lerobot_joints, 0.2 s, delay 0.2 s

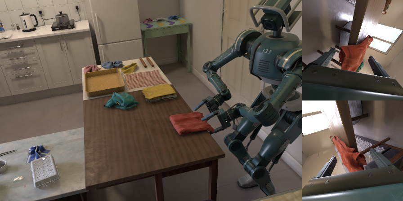R joints 42 35 -93 117 -26 -73 6, 441 -61 786, 89 18 -42, -43 0 -90, 102. L joints 66 28 -121 116 -18 -82 27, 443 60 785, 90 -17 -41, 41 -1 91, 102. Torso joints 353. Base. Camera 972 1217 1656, -16 -86 -48, -97 23 -9
{"right_j1.pos": 41.8, "right_j2.pos": 35.2, "right_j3.pos": -93.1, "right_j4.pos": 117.0, "right_j5.pos": -26.0, "right_j6.pos": -73.5, "right_j7.pos": 6.0, "right_grip.pos": 93, "left_j1.pos": 66.2, "left_j2.pos": 28.2, "left_j3.pos": -120.8, "left_j4.pos": 116.1, "left_j5.pos": -18.0, "left_j6.pos": -82.1, "left_j7.pos": 27.3, "left_grip.pos": 93, "t1.pos": 353.1, "forward.pos": 0.0, "left.pos": 0.0, "turn_left.pos": 0.0}

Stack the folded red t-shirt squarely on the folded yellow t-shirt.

{"right_j1.pos": 42.8, "right_j2.pos": 34.7, "right_j3.pos": -92.2, "right_j4.pos": 115.2, "right_j5.pos": -24.5, "right_j6.pos": -71.8, "right_j7.pos": 5.7, "right_grip.pos": 93, "left_j1.pos": 67.2, "left_j2.pos": 28.1, "left_j3.pos": -120.3, "left_j4.pos": 114.4, "left_j5.pos": -16.9, "left_j6.pos": -80.1, "left_j7.pos": 27.3, "left_grip.pos": 93, "t1.pos": 353.3, "forward.pos": 0.2, "left.pos": 0.0, "turn_left.pos": 0.0}
